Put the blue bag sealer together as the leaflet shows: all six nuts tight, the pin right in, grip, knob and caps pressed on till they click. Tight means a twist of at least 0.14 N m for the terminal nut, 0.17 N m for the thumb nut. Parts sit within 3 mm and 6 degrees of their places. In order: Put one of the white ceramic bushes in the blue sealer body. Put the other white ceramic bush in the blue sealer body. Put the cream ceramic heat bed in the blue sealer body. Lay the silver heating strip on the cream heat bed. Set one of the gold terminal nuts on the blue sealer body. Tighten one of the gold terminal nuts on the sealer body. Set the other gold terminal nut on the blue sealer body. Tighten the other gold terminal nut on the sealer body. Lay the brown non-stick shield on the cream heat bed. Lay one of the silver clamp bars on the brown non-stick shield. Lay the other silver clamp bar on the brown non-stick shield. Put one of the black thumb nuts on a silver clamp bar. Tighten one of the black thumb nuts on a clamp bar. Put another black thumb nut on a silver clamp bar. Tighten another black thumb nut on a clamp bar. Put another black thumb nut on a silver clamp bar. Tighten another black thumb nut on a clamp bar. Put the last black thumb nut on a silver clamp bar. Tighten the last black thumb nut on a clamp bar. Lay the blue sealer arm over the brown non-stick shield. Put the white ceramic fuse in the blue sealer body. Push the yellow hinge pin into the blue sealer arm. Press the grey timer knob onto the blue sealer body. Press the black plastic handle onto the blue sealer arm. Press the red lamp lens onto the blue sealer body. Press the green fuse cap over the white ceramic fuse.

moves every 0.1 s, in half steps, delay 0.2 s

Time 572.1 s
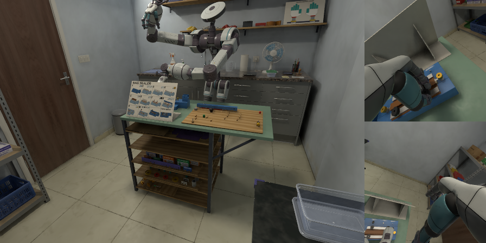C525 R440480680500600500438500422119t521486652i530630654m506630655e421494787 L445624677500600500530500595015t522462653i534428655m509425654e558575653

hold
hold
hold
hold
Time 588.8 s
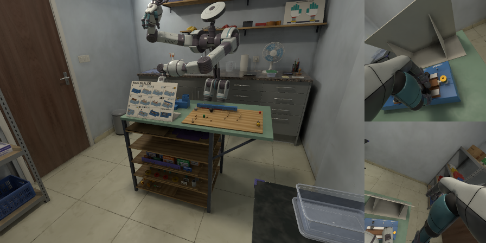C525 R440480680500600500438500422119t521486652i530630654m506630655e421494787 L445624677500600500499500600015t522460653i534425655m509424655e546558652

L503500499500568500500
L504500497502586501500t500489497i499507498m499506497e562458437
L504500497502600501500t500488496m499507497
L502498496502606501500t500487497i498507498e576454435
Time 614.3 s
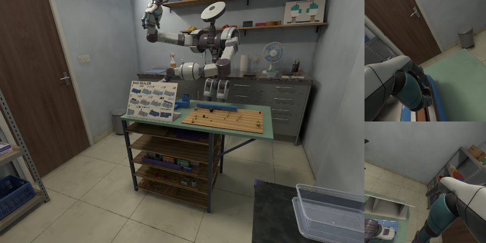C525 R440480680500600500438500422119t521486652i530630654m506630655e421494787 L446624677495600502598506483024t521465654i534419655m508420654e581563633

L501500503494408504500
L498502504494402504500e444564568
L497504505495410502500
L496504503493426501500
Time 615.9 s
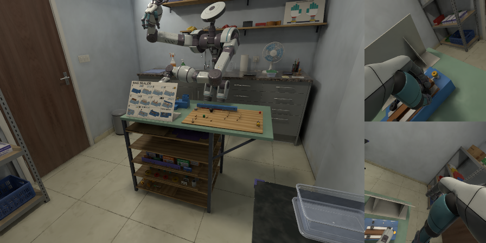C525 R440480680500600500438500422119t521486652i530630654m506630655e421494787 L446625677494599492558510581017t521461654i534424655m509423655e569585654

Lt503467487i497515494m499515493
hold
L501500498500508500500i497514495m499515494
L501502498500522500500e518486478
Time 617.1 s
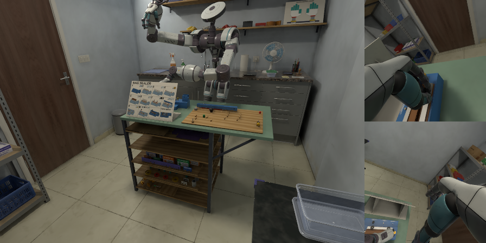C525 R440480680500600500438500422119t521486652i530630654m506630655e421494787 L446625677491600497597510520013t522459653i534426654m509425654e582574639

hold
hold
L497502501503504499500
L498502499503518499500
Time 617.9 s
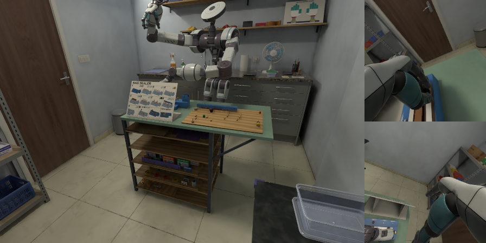C525 R440480680500600500438500422119t521486652i530630654m506630655e421494787 L446624677490599500599510490013t523459653i534426654m509425654e584566633

L496502500503546499500
L496502498500546500500
L497502501502542501500
L497502501503526499500
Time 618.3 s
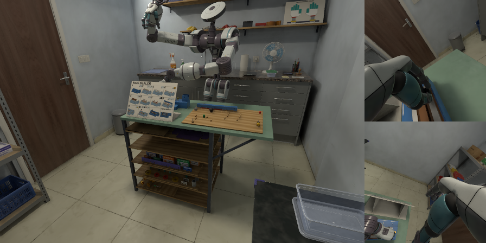C525 R440480680500600500438500422119t521486652i530630654m506630655e421494787 L446624677491600504591510459013t524459653i534426654m509426654e581558631

Lt498469488m500512495
hold
L498502504500502500500
Lt496469488
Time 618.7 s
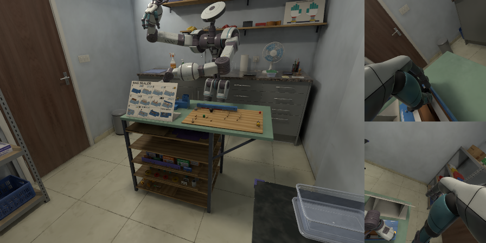C525 R440480680500600500438500422119t521486652i530630654m506630655e421494787 L446624676491599506583510446013t524459653i534426654m509426654e579558632

hold
L496502503500498500500t497476491i498511496m499509496
L498502504500484500500t499492498i499504499m500503499
L498500504500466500500t501500500i500499500m500499500
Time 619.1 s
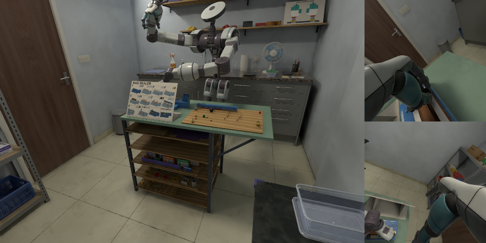C525 R440480680500600500438500422119t521486652i530630654m506630655e421494787 L446624677491599506583510446013t524459653i534426654m509426654e579558632

L498498504500454500500t501500500e520520501
L499498502500448500500t501500500i500499500m500499500e522542511
L500498500500442500500i500499500
L500496500497436501500t501501500i500497500m500498500
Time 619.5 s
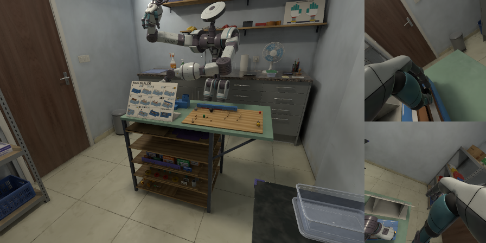C525 R440480680500600500438500422119t521486652i530630654m506630655e421494788 L446624677491600504595510469017t523462654i534425654m509424654e582558631

L501498503497430501500t500503499i500494500m500495500
L500500504497424501500t499503499i500494500m500496500
L497500505497414501500t498502499i500498500e465566554
L497502505497404501500t498500500e441558565
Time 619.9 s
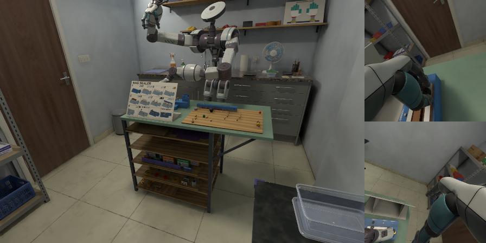C525 R440480680500600500438500422119t521486652i530630654m506630655e421494788 L446624677491600499598509516023t524464653i534420655m509420654e584570636

L497502505496406500500e425536561
L498502504494418499500
L496500503494446499500e446514542
hold
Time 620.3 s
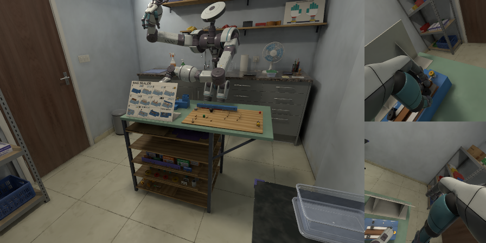C525 R440480680500600500438500422119t521486652i530630654m506630655e421494787 L446624677493600494568509573025t522465653i534419655m509419654e574581648

hold
L503502499498498499500
hold
Lt500499500i500501500m500501500
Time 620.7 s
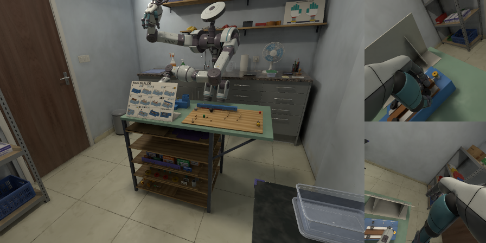C525 R440480680500600500438500422119t521486652i530630654m506630655e421494787 L446624677494599491555510583025t522465653i534420655m509419654e567583653

Lt500495500i500504500m500504500
Li500505500m500505500
Lt500495500i500505500m500505500
Lt499500500i500505500m501500500
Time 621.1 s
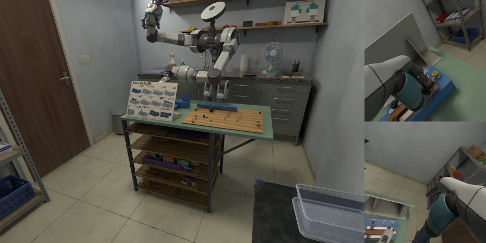C525 R440480680500600500438500422119t521486652i530630654m506630655e421494787 L446625677494599491555511583020t522462653i534422655m509422655e567583653

L500500500t500491497i499504498m500504498
Lt502479493i498509497m499509496
Lt502474491i498511496m499512495
L500500500500502500500t502479493i498510497m499509496
L501500498500510500500t502478493m500510496
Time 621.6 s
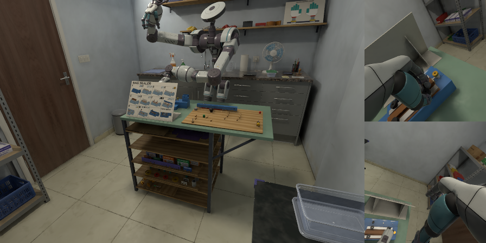C525 R440480680500600500438500422119t521486652i530630654m506630655e421494787 L446625677495599491555511583015t522460653i534425654m509424654e567583653

L500502500500520500500i498511496
L501502498500538500500t503476492i498512496m500510496
L501500498503554499500t503473490i498513495m499511495e547474454
L501500498503564499500t502470489i497515495m499512495
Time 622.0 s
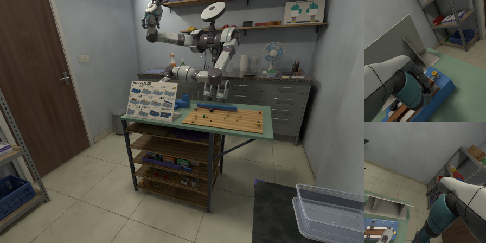C525 R440480680500600500438500422119t521486652i530630654m506630655e421494787 L446625677494599491560511579014t522459653i534425654m509425654e569583652

L501500498502570501500i497516494e552460448
L500502500502568501500t498471488m500509496
L498502499504560502500
L498502499504540500500t494473489
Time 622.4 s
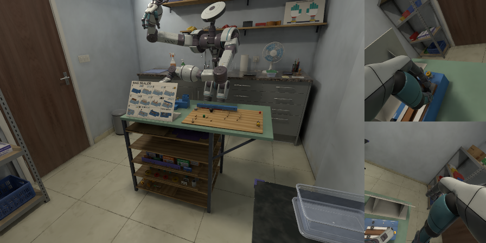C525 R440480680500600500438500422119t521486652i530630654m506630655e421494787 L446625677492599494588510546011t527458653i534424655m507428653e578576642

hold
Lt491473489
hold
L498502504502502501500
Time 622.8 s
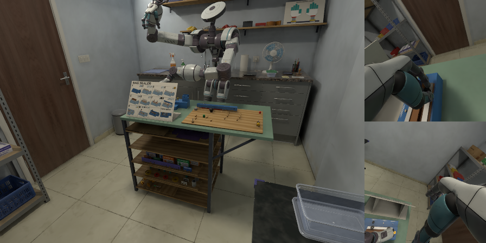C525 R440480680500600500438500422119t521486652i530630654m506630655e421494787 L446624677490599497598510519010t529457653i534424655m507429653e583571636

L496502503502518501500t490473489
L497502501501538498500e502460479
L497502501501550498500t489473489m501507497
L497502501503552499500
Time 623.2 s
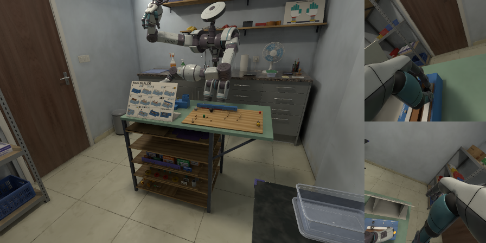C525 R440480680500600500438500422119t521486652i530630654m506630655e421494787 L446624677490599498598511515010t529457653i534424655m507429653e584570636

L497502501503552499500t488473488
L496500503503552499500
L496502503503552499500t486473488
L498502504503550499500
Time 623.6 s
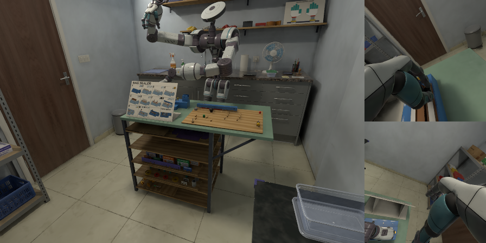C525 R440480680500600500438500422119t521486652i530630654m506630655e421494787 L446624676490600501597510479011t529457653i534424655m507429653e583559631

L498502504503534499500
L497502505501516498500t485473488
L499502506
hold
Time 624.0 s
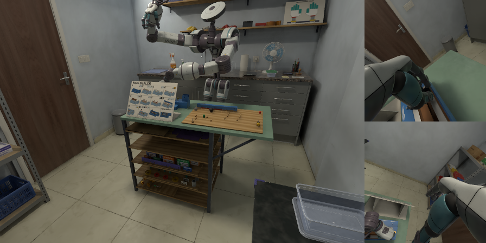C525 R440480680500600500438500422119t521486652i530630654m506630655e421494787 L446624676491599505586511450011t529457653i534424655m507429653e580555630

L500500500500500500500
hold
hold
Lt484473488
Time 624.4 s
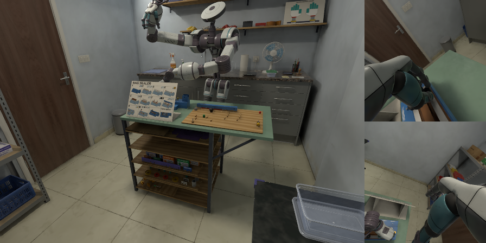C525 R440480680500600500438500422119t521486652i530630654m506630655e421494788 L446624676491599504586510450011t529457653i534424655m507429653e580555630

Lt494475490m501507497
Lt513486496m500510496
Lt514485495m499510495
Lt514486495
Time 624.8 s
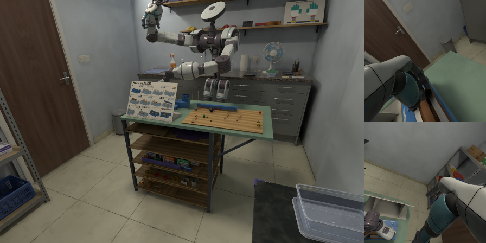C525 R440480680500600500438500422119t521486652i530630654m506630655e421494788 L445623676490599505586511450000t510444647i533430652m509429653e579555630

Lt513487495i498510497m499509496
Lt511495498i499505499m500504498
Lt508510503i500496501m500495501
Lt506520504i501490502m500489502
